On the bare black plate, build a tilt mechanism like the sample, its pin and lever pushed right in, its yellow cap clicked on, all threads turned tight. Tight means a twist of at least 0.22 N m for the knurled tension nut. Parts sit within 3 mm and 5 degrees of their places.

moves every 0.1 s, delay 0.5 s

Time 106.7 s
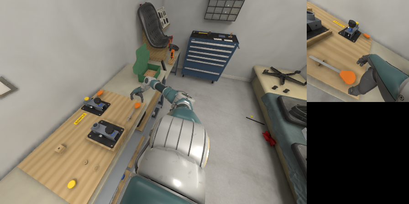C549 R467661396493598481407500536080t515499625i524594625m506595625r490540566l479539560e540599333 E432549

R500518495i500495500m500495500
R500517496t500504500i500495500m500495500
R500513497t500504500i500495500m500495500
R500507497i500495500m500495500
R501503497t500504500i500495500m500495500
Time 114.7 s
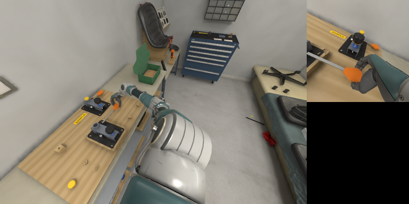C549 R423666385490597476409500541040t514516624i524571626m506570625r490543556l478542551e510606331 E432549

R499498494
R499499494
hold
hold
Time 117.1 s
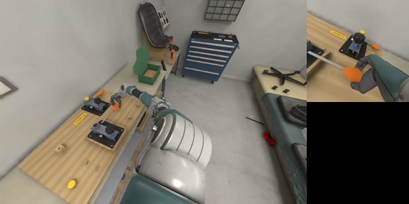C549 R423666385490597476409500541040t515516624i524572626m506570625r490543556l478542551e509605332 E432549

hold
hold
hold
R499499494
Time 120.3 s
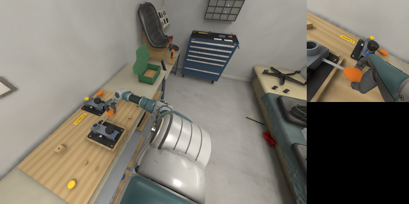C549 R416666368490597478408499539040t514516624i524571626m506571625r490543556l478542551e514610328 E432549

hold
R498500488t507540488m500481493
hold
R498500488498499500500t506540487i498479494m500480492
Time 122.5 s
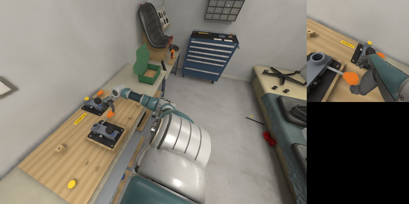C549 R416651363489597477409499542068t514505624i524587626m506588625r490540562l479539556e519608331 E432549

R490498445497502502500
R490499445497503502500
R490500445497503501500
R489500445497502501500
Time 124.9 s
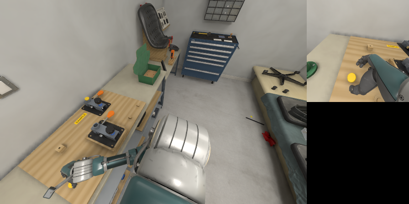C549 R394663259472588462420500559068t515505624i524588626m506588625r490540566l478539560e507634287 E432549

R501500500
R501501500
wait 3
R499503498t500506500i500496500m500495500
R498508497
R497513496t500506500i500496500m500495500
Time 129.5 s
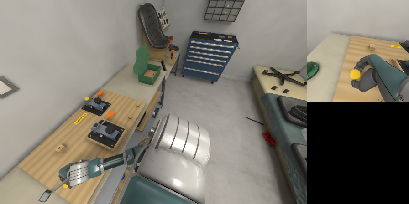C549 R392663258472589463420501560030t515522624i524567626m506567625r490542557l478542552e504634289 E432549

R508488546500514500500t501512497i499493498m500496499
R509495549500514500500t501508499i499494499m500497500e510497515
R510498552500514500500m500497499
R509500553500514500500
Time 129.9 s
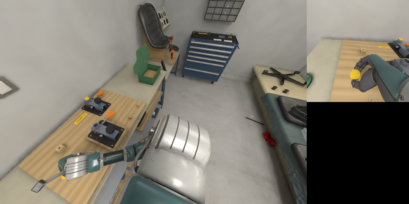C549 R393649268467588466431501572030t515522624i524567626m506567625r490542557l478542552e504633291 E432549

R509500552500513500500
R509500551500513500500e507495513
R510499552500514500500e506495514
R509499553500514501500e503495512
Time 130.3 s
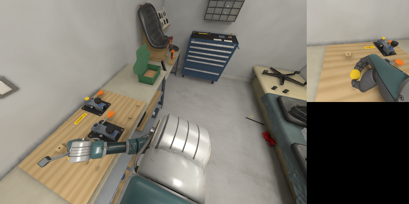C549 R397644289460588473447502585030t515522624i524567626m506567626r490543556l478542551e507632296 E432549

R509499550500514501500e502495510
R507503539500511500500
R505506526500507500500
R503508512501504500500
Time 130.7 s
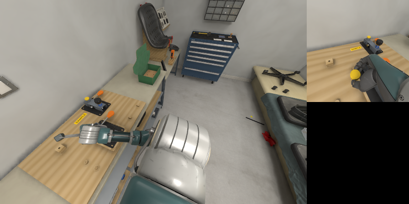C549 R400645312456588481465503594030t515522625i524567626m506566625r490543556l478542551e510630301 E432549

R502507503
R500504499
R500501499500500500500
hold
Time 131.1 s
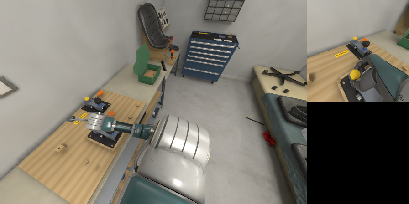C549 R403646332453587488482503598030t515522625i524567626m506566625r490543556l478542551e511628304 E432549

hold
hold
R501500498
R502502497501500499500
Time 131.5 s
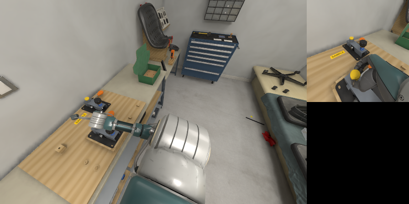C549 R403648334452587490484503599030t515522625i524567626m506566625r490543556l478542551e511629303 E432549

R502504497
R501504498
R500505499
R500505499
R501505499
R501504499
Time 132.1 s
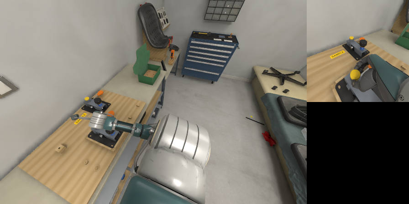C549 R404649334453588490484502599030t515522625i524567626m506566625r490543556l478542551e511629303 E432549

R501503499
R500503498
hold
hold
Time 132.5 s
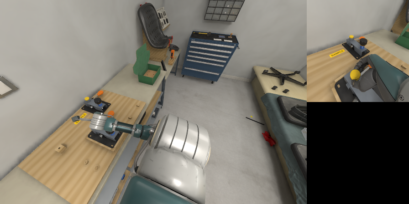C549 R404651334453588490484502599030t515522625i524567626m506566625r490543556l478542551e512629302 E432549

Rt501510498i499494498
Rt501511498i499493498
Rt501512497m500496499
hold
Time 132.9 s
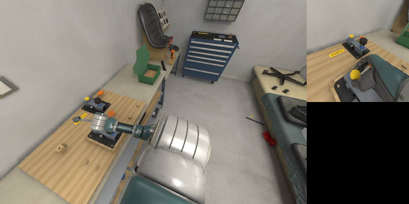C549 R404653334453588491484502599030t515522625i524567626m506567625r490543556l478542551e512629302 E432549

hold
Rt501505499i499496499m500498500
R501499499t500500501i500499500m500499500
Rt500499500i500501500m500501500
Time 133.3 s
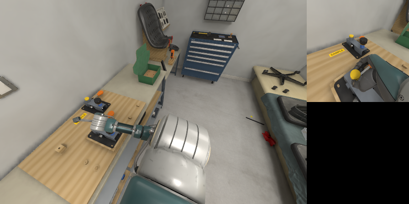C549 R404653334453588491484502599030t515522624i524567626m506567625r490543556l478542551e512629302 E432549

Rt500499500i500502500m500502500
Rt500498500i500502500m500502500
R500498499t500497500i500503500m500503500
R500494499t500494500i500508500m500508500r500500503l501498502
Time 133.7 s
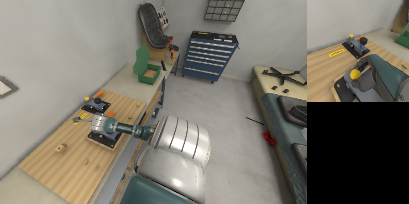C549 R404653334453588490484502599031t514522624i524568626m506567625r490543556l478542551e512629302 E432549

R501489499t501497500r500499504l500499503
R501484499r500498507l501498505
R500482497l500500504
R499487488r500501503l500500502e496500501
R499495480r500500502l500500502e497502496
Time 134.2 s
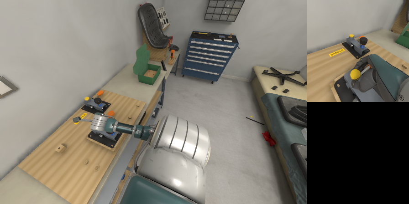C549 R404653334453588490484502599038t514519624i524571626m506571625r490543556l478542551e512629302 E432549

R499499478r500500502e498503493
R499500482
R500500489r500499501l501500501
Rr500499501
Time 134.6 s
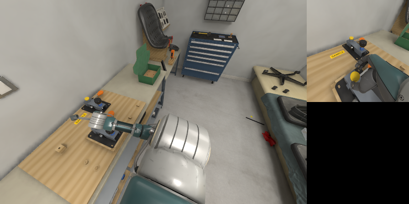C549 R404646333453588491484502599046t515516624i524578626m506577625r490541563l478540556e510629303 E432549

hold
Rl500499501
hold
hold
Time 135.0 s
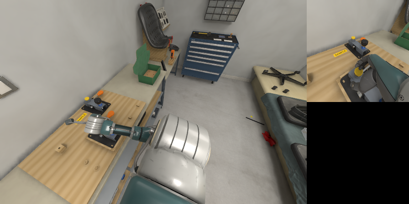C549 R403646326453588491484502599046t515516624i524578626m506577625r490541565l478540558e510630300 E432549

R500502499
R500505499
R501508499
R501509499
R501511498i499500499
R501514498
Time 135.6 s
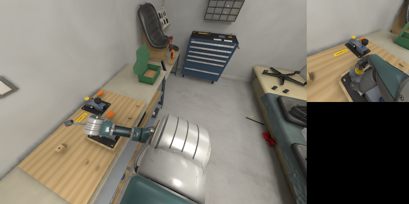C549 R403646325453588490484502599046t515516624i524578626m506577625r490540566l478539559e510630300 E432549

R501513498m499502502
hold
Rm498503503
Rm498504504
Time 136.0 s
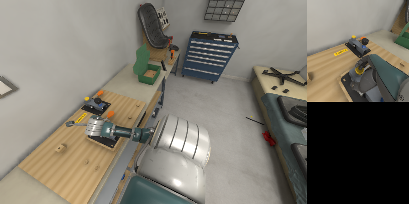C549 R403648326452587491484501599046t515516624i524578626m507576624r490540566l478539559e510631300 E432549

Rm497504504
Rm497505504
R501511497t500497500i500503500m497509504
R501506498499500499500t500491500i500508501m496516504
R501499499500500500500t500486500i500513501m495524503
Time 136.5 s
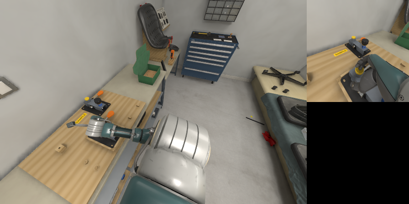C549 R402649326451587493484500599045t515516624i523578625m508575624r490540566l478539559e510631300 E432549

R501494500t500484500i500516500m495533500
R501489501t500483499i500516499m496537496
R501478501t500485498i500511499m500520496
R504470501499498500500m504500500e497494513
R513469508500494500500i500504499m504491502
R522473516500489500500t500499500m503491501
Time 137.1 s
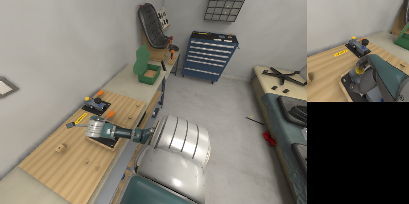C549 R403647326451587493484499599070t515505625i523589626m504590627r490540566l478539559e511631300 E432549

R531477523499485500500
R537478527499482500500i500501500m500498500
R539479529500480500500
R537480528500480500500
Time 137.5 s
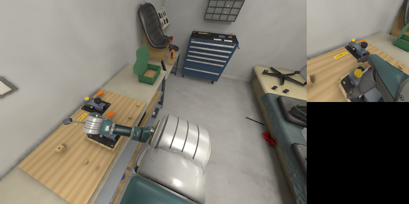C549 R404638327452587491482500598096t515488623i524603625m505613624r490540566l478539559e511628304 E432549

R532482524499483500500
R527484519499486501500
R519489512499490501500
R512493507500494500500
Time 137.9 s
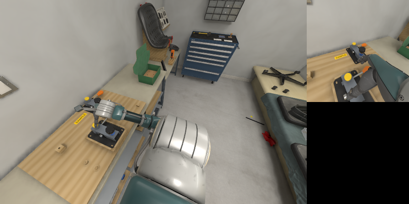C549 R418629337455587480460501592096t515488623i524606624m506606625r490540566l478539559e529619317 E432549

R505497503
Re503496503
hold
hold
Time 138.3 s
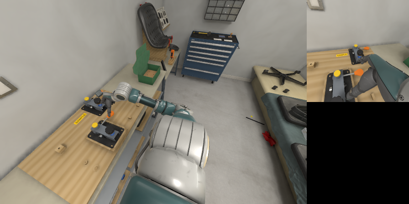C549 R431622347460587470440501580096t515488623i524606624m506606625r490540566l478539559e542608324 E432549

hold
hold
hold
hold
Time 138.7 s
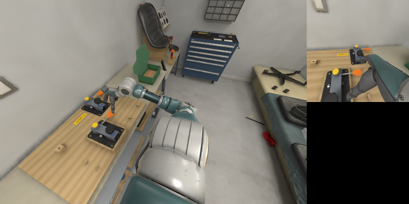C549 R433621348462587468437501578096t515488623i524606624m506606625r490540566l478539559e544606325 E432549

hold
hold
hold
hold
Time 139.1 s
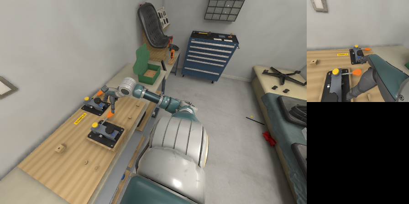C549 R433621348462587468437501578096t515488623i524606624m506606625r490540566l478539559e544606325 E432549

hold
hold
hold
hold
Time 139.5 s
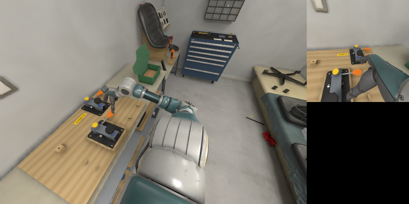C549 R433621348462587468437501578096t515488623i524606624m506606625r490540566l478539559e544606325 E432549

done
